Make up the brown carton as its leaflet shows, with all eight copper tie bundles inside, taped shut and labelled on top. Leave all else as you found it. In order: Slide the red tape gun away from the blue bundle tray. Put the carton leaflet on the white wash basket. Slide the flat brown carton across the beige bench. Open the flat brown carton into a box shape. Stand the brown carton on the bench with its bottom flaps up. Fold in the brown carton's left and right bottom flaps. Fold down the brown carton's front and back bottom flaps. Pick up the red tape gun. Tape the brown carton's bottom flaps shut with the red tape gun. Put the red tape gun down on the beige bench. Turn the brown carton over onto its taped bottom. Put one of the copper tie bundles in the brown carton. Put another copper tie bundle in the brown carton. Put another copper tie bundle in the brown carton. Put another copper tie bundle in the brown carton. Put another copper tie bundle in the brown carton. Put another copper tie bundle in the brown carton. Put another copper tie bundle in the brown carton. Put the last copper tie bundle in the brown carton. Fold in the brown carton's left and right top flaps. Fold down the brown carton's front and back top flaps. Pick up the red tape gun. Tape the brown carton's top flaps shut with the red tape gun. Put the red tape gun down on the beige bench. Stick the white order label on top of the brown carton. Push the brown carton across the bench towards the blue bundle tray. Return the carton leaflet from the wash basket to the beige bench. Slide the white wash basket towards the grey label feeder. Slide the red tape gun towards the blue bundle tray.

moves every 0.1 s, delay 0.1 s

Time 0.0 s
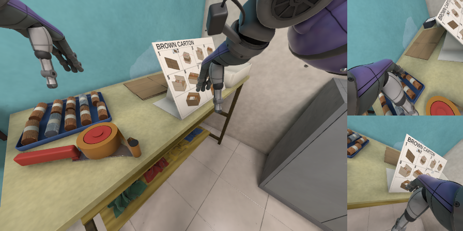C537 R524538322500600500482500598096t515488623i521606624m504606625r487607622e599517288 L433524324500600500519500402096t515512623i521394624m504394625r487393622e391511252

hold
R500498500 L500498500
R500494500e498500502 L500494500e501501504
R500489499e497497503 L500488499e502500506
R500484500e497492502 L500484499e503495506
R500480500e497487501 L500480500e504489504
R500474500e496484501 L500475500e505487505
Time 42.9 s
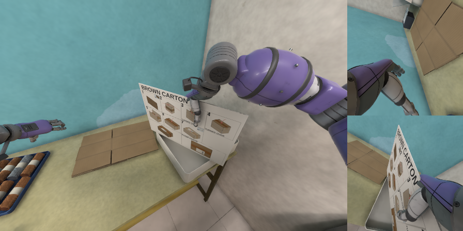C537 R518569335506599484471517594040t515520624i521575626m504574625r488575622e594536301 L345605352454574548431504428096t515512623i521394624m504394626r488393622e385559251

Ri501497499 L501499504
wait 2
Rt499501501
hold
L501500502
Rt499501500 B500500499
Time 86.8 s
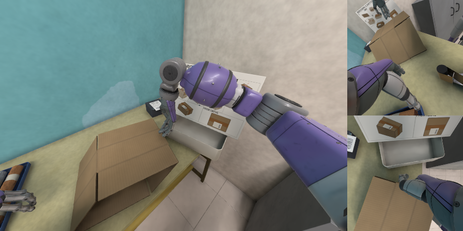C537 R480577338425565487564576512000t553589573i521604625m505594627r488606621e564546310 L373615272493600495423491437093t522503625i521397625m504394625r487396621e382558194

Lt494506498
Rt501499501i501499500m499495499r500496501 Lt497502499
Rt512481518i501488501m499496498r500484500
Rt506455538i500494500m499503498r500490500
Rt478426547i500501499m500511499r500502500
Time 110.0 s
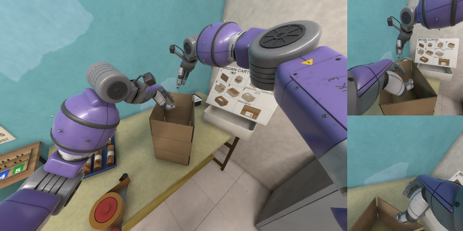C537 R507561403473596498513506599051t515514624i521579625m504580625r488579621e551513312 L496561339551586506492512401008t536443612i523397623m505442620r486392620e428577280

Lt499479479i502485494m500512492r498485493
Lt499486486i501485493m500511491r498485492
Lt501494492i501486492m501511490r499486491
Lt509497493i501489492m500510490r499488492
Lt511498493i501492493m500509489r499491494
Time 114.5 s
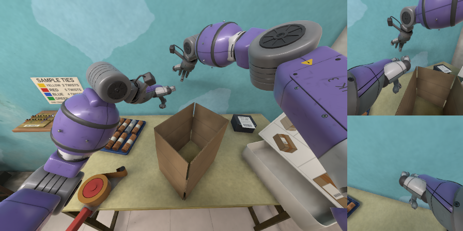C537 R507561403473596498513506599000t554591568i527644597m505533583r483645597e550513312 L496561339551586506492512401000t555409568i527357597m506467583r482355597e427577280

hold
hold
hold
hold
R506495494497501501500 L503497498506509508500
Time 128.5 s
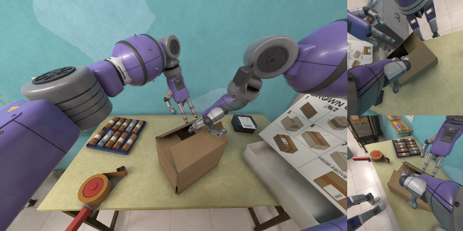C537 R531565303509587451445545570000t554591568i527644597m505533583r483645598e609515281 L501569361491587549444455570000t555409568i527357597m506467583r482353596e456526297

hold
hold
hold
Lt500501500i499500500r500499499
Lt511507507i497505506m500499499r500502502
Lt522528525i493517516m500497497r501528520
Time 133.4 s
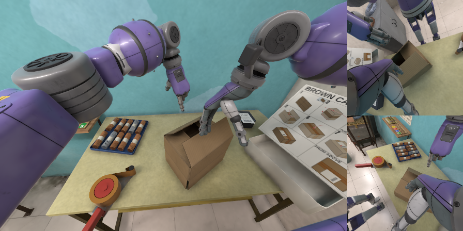C537 R531558303509587451445545570096t515488623i521606624m504606626r487607622e607513279 L501561361491587549444455570072t515512623i515394624m506456574r490460566e457521296

B498539478
B498540478
B498541478
B498541478
B498539479
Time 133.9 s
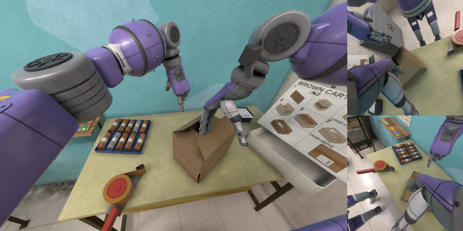C537 R531558303509587451445545570096t515488623i521606624m504606626r487607622e608513280 L501561361491587549444455570072t515512623i515394624m506456574r490460566e458521296

B498538479
B498535480
B499533481
B499531483
B499527485
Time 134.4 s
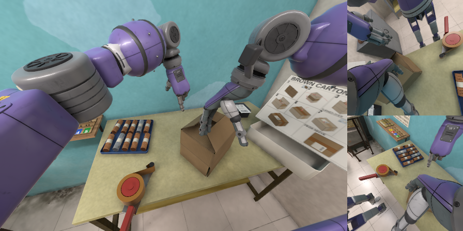C537 R531558303509587451445545570096t515488623i521606624m504606626r487607622e608513281 L501561361491587549444455570072t515512623i515394624m506456574r490460566e458521296

B498523487
B498519489
R502500500 B499515492
B500511494
B500506497
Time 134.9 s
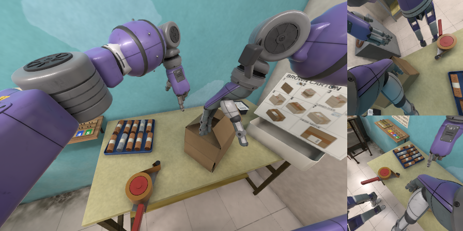C537 R531558303509587451445545570096t515488623i521606624m504606626r487607622e609513281 L501561361491587549444455570072t515512623i515394624m506456574r490460566e458521296

hold
hold
hold
hold
hold
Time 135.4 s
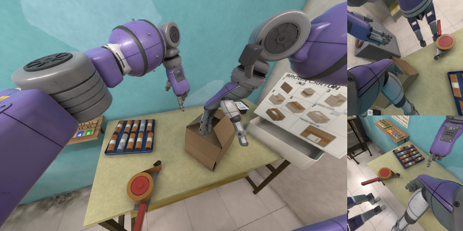C537 R531558303509587451445545570096t515488623i521606624m504606626r487607622e608513280 L501561361491587549444455570072t515512623i515394624m506456574r490460566e458521296

hold
R489489499488505501500t500509502i500493502m500497500r500497500 L493502496t500492501i500503501
R477479498476511503500t500515502i500487502m500491500r500491500 L485503492500501500500t500486502i500509502
R469474498469514504500t500516501i500485501m500489500r500489500 L479505491499502500500t500485501i500511502
R469474497468514504500t500507500m500489500r500489500 L478505491t500488500i500512500
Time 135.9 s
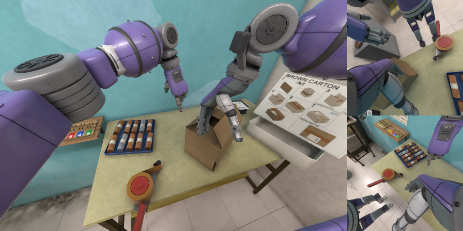C537 R526553303504578438449555566090t515496624i521598626m504602626r487603622e604510285 L498562359491587549445455570062t516504624i515398625m506456574r490460566e452522297

R473476496468514503500t500503500i500499499m500490500r500491500e477493519 L481505490t500497500i500511500
R475480495469515501500t500501500i500499500m500495500r500496500 L482504489500501501500t500497500i500501500
R476486495470515499500t500503500i499500500m500501500r500497500 L481504490499502501500t500489500i500508501m500500499r500500499
R478492494470515498500t500509500i500496500m500501500 L480504491t500498500i500502500m500501500r501500500
R480496494470515497500t500502500i500499500m500499500 L480505491499501500500t500495500i500507500
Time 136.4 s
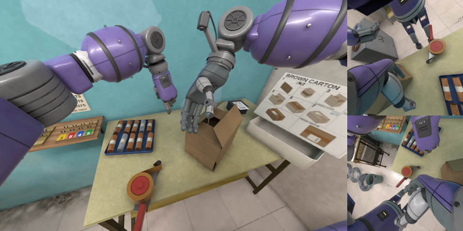C537 R511541299481534408461583539070t515505625i521589626m504590626r487590622e594508294 L489564354492587549447455572043t516492625i515411626m506456574r490460566e438524296

R481499493470516495500t500506500i500496500m500495500e494508508 L481505491499501500500t500504499i500499499m500500501r500500501e476502494
R482502492470515494500t500496500i500501500m500498500e496507506 L481505491e478501494
R483504492470515493500i500501500 L481504491499501500500e480502493
R485507491470515492500 L480504490
R487511491471514490500 L481504491499501500500
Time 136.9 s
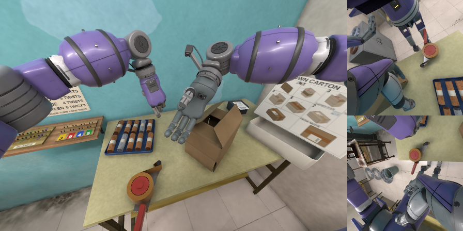C537 R500538296457487411474597498066t515507625i521588626m504588626r487589622e591513298 L479566349493588548448456573041t516492624i515414625m506456575r490460566e427525292

R489516491471514489500 L480505491499501500500
R490518490472513488500 L481504492499502500500
R490519489471513487500e506512499 L480504491
R490520489472512487500e505510499 L481505492499501500500
R491521490472512487500e505511499 L480505492
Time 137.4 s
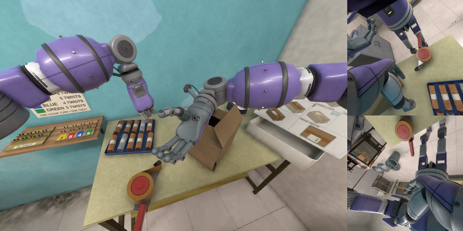C537 R493545292432458440487588454067t515506625i521588626m504588626r487589622e594520298 L469569345494588547450457575042t516492624i515414625m506456575r490460566e417528288

R492522489472512486500 L480504492499501500500
R492524489471512485500e508519497 L480504493
R492524489472511485500e507520497 L481503494499501500500
R493524490472510484500e507520496 L481504495
R493524490472509484500e506519496 L481504496498500499500
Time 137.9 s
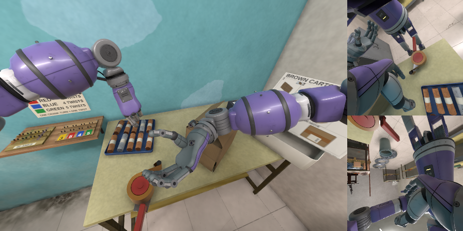C537 R488556288412457479491557418067t515506625i521588626m504588626r487589622e597528297 L459571341495589546451458576042t516492624i515414625m506456575r490460566e409530284

R493524490471509483500e504516497 L481504496
R493525490472509483500 L482504497499500499500
R493526490472509483500e503516498 L484503499499500499500
R493526490472509483500 L487502503
R493527491472509483500 L489501505499500499500
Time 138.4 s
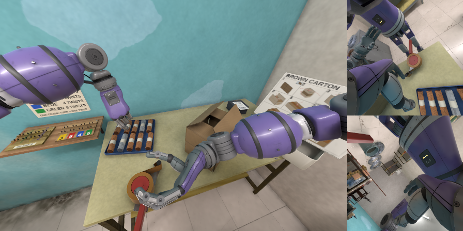C537 R484568285403479508488518402067t515506625i521588626m504588626r487589622e599537296 L450573339496590544451460577042t516492624i515414625m506456575r490460566e403532280

R493527491472508482500 L490500507499500499500
R493528491473508483500 L492500507499500499500
R493529492472508482500 L494500508499500499500
R494529493472508482500 L497500511500499498500
R494529493472507482500e490510506 L499499514e510496507
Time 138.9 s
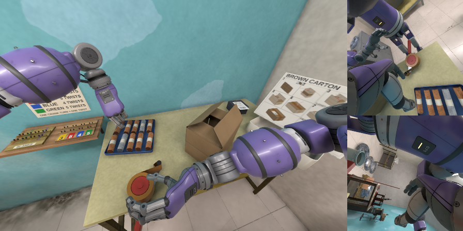C537 R480586280406522525469472409067t515506625i521588626m504588626r487589622e597544297 L445573342498591542450463578042t516492624i515414625m506456575r490460566e404532280

R493530493472508482500e489513506 L501498516500499499500e513495509
R493530494473508482500 L502497516499499499500e514495510
R493531494473508482500 L504499516499499498500e516498511
R493531495473508482500 L506497516
R493533495473508481500 L508495518500499499500
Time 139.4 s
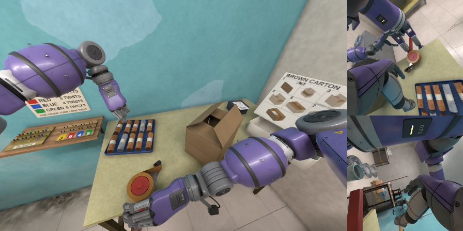C537 R477602276422561516445446436067t515506625i521588626m504588626r487589622e592552299 L445572350500591541447465577042t516492624i515414625m506456575r490460566e410530285

R493534495473508481500 L510497518500499499500
R493533495474508481500 L511496519
R493532496475508482500 L510496518500499499500
R496520498484505489500 L506497511
hold
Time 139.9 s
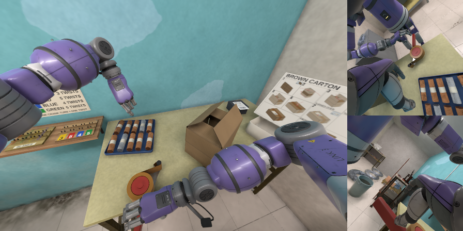C537 R475620273447584490420447472067t515506625i521588626m504588626r487589622e584562301 L450570359502591541445467577042t516492624i515414625m506456575r490460566e423528291

L499500501501500500500
hold
R500500500
hold
L501500500
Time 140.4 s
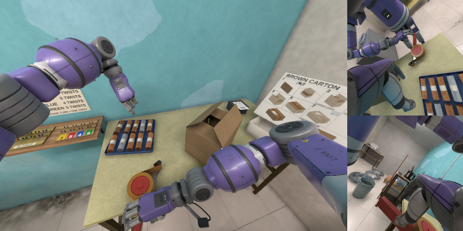C537 R474623272450586486417449477067t515506625i521588626m504588626r487589622e582562302 L451570360502591541445466577042t516492624i515414625m506456575r490460566e425528292

L501500500
hold
hold
R495514498
R491527497500501500500
R489534495
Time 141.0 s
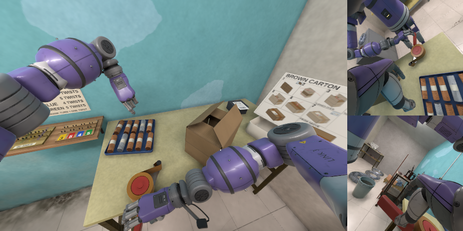C537 R473626272450586486417449477067t515506625i521588626m504588626r487589622e582563301 L451570361502591541445466576042t516492624i515414625m506456575r490460566e425528292

R489532496500501500500
R489530496500501500500 L500500500
R490527496
R491522497
R491519498
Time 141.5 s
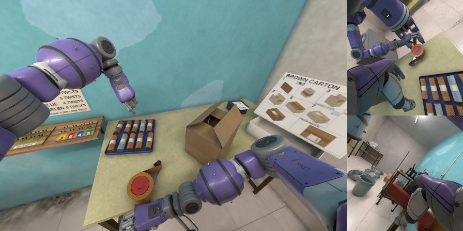C537 R468641270450586487417448478067t515506625i521588626m504588626r487589622e573574300 L451570360502591541445466576042t516492624i515414625m506456575r490460566e425528292

R491516498
R491515498
R491515498
R492513498
R495509498
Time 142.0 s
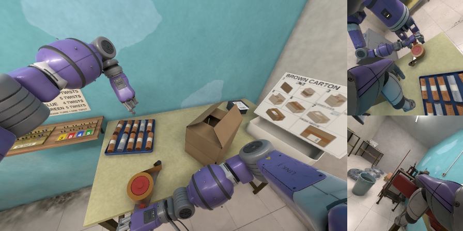C537 R463649269450586487417448478067t515506625i521588626m504588626r487589622e566579299 L451570360502591541445466576042t516492624i515414625m506456575r490460566e425528292

hold
R500501500
hold
Ri500493500m500493500r500493500
Ri500487501m499489501r499487500
Ri502488501m499489501r498486499
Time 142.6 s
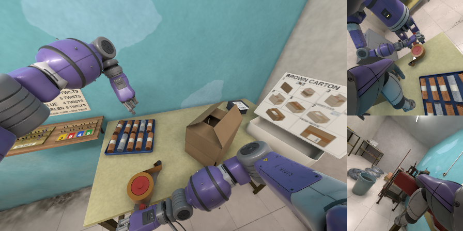C537 R462651269450586487417448478066t515506625i521587626m504587626r487587622e564580299 L451570360502591541445466576042t516492624i515414625m506456575r490460566e425528292

Ri502484498m500485496r499485498
Ri501484497m501485496r500485497
Ri501485497m501485495r501486496
Ri500485495m501486494r502486495
Ri499486494m501487493r502487494
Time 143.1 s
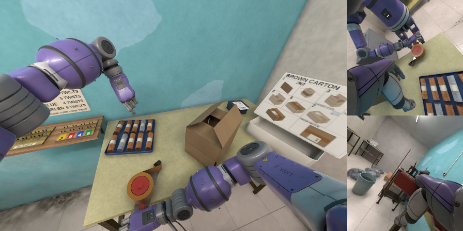C537 R462651269450586487417448478040t515506625i523560623m504562621r487561618e564580299 L451570360502591541445466576042t516492624i515414625m506456575r490460566e425528292

Ri498486493m500487492r502487493
Ri497487493m500488492r501488492
Ri497488492m500489491r501489492
Ri499488491m500490490r502490491
Ri500489491m500491490r502490490
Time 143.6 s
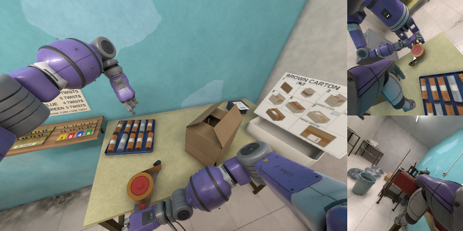C537 R462651268450586487417449478020t515506625i520539612m505542608r489541606e564580299 L451570360502591541445466576042t516492624i515414625m506456575r490460566e425528292

Ri501490490m500491489r501491490
Ri500491490m501492489r501492489
Rm500493489r501493489
Rm500495490r501494489
Rm500498492r501495490
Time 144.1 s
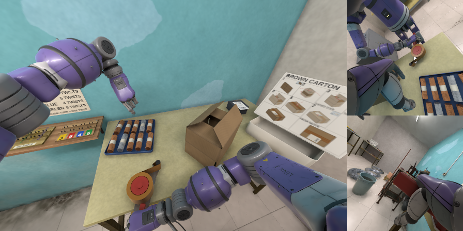C537 R462651268450586487417449478006t515505625i520525598m505528590r492527589e564580299 L451570360502591541445466576042t516492624i515414625m506456575r490460566e425528292

Rm500500494r500498492
Rm500501495r500500494
Rm500501496r500501495
Rm500502496r500501495
Rm500502496r500501495
Rm500502496r500502496
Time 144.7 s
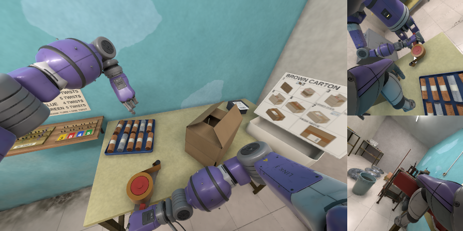C537 R462651268450586487417449478006t515506625i520525598m505529580r492525576e564580299 L451570360502591541445466576042t516492624i515414625m506456575r490460566e425528292

Rm500502496r500502496
Rm500502496r499502496
Rm500502496r499502496
Rm501502496r499502496
Rm501502496r500502496
Rm501502495
hold
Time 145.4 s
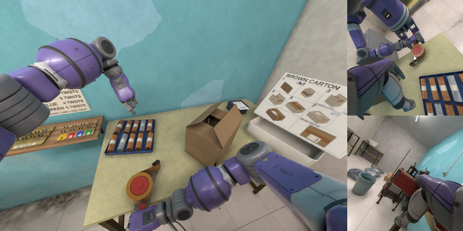C537 R462651268450586486417448479008t515506625i520525598m506532574r491528571e564580299 L451570360502591541445466576042t516492624i515414625m506456575r490460566e425528292

Rt499499500
Rt500514500
Rt500530500
Rt500532498
Rt503534491
Rt505534490i500496496
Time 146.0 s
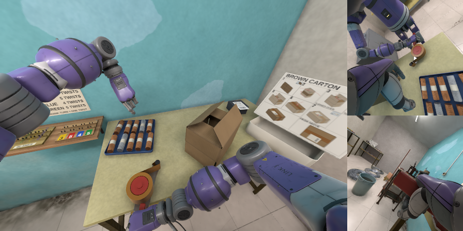C537 R462651268450585486417448479000t514524626i520527600m506532574r491528571e564580299 L451570360502591541445466576042t516492624i515414625m506456575r490460566e425528292

Rt507533489i500493493
Rt510530488i500491490
Rt508529487i500491489r500501497
Rt507528487i500491488
hold
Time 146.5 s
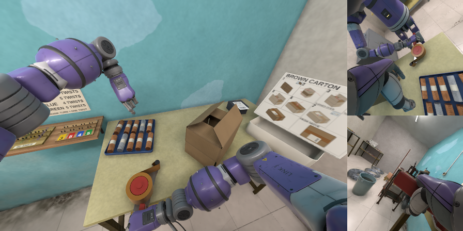C537 R462651268450586486417448479000t510543620i520529602m506534574r491528571e564580299 L451570360502591541445466576042t516492624i515414625m506456575r490460566e425528292

hold
R500485500
R500471500
R499461500t517520491
R500461501e528511480
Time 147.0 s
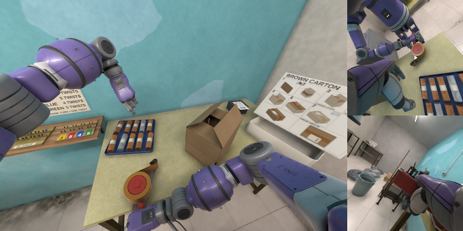C537 R462646268450586486417448479000t510547618i520527599m506535574r491529572e567580298 L451570360502591541445466576042t516492624i515414625m506456575r490460566e425528292

R501461501e525513478
R502465501
R501478502i499494492
Ri499494493
hold
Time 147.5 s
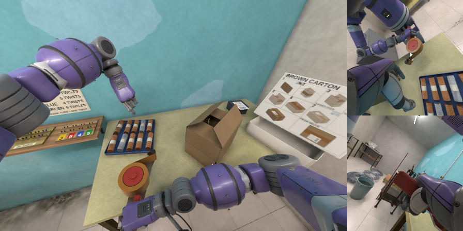C537 R462629268450586486417448479000t512547618i521527599m506535574r491529572e577583291 L451570360502591541445466576042t516492624i515414625m506456575r490460566e425528292

hold
hold
hold
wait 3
R505480513500503504500 L500501495500498499500
R509461526497506507500 L500502489499497497500
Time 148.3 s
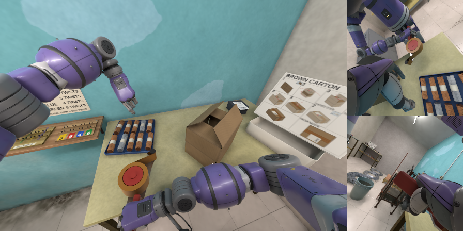C537 R462628268450585485417448479000t512547618i521526599m506535574r491529572e577583291 L451570360502591541445466576042t516492624i515414625m506456575r490460566e425528292

R510453532497507509500 L499503486499496496500
R509456530497506508500e506438533 L500503487499496496500
R509457529497506508500 L500503487499496496500
R510453533496507509500 L499502486499496496500
R511452534496507510500 L499503485499496496500
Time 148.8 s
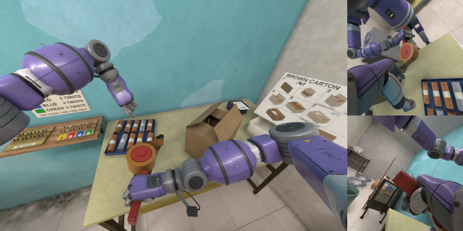C537 R466607282437577485424436492000t512547618i521526599m506535575r491529572e582559303 L451571354504591540438471573042t516492624i515414625m506456575r490460566e415531288

R511451533496507510500 L501503484498496496500
R511452532496507509500e515467496 L502502486498496496500e485503490
R510450533496507509500e515470494 L503500489499496496500e487501491
R510450534496507509500e515474492 L504500490499496496500
R510451533496507509500e515479490 L505500490499496496500
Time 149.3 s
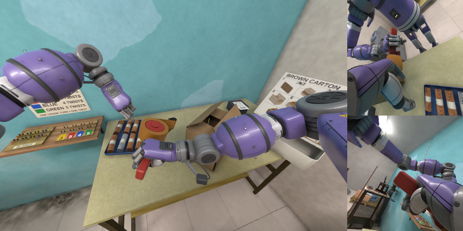C537 R470585297425565487434425507000t512547618i521526599m506535575r491529572e589539303 L451572348507592539432476569042t516492624i515414625m506456575r490460566e406534282

R510451533496508509500e513482490 L505500490499496496500
R510451532497508509500e512484490 L505500490499496496500
R510451532497507509500e511486491 L504501490499496496500
R510451532496507509500e509487492 L504499491499496496500
R509452532496508509500e507488493 L506499492499496496500
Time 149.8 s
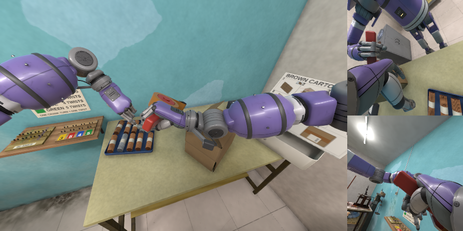C537 R475557315413548492451416524000t512547618i521526599m506535574r491529572e596530298 L454573342511592538425482564042t516492624i515414625m506456575r490460566e402536279

R509452531496508509500e505489494 L508498494499497497500
R509452532497508509500 L510497495499497497500
R508455533496508510500 L510497496499497497500
R506459537495509511500 L510497496499496496500
R502464541494510512500e491499508 L509496496499496496500
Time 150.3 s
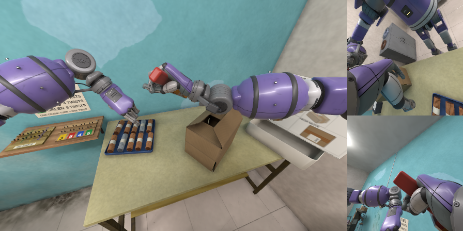C537 R479532332405532500471412538000t512547618i521526599m506535574r491529572e598526296 L458572339514592538420488559042t516492624i515414625m506456575r490460566e400537277

R499471545493512514500e484501513 L509497496499497497500
R496475549492513516500t519519491e478504517 L510497496499497497500
R494480551491514517500e473506519 L512495497499497497500
R492483553491514517500e468507520 L512496499499496497500
R490484553491515517500e463506520 L513495500499497497500
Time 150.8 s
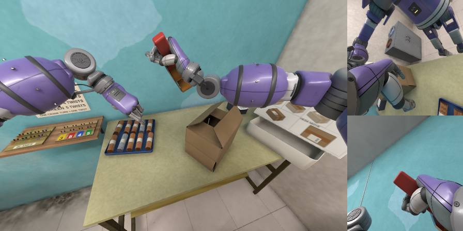C537 R479516356402506517504416554000t512547618i521526599m506535574r491529571e589527303 L464570337517591537416493554042t516492624i515414625m506456575r490460566e399538276

R490482555490515518500e459505520 L514494500500497497500
R490484555489515518500e455505519 L514495499499497497500
R490484554490515517500e452505516 L513495499499497497500
R489481553490515517500e446503513 L514493500500497497500
R488481554490516518500e439502510 L514494500500497497500
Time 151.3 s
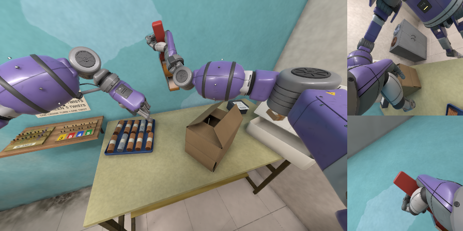C537 R475507385411481541542435563000t512547618i521526599m506535574r491529571e569530312 L471567337519591536413498549042t516492624i515414625m506456575r490460566e400537277

R491488540492512513500e451501506 L510496499499497497500
R494494520496507506500e474500502 L505498499
R499497504e493498500
hold
R500499499500500499500
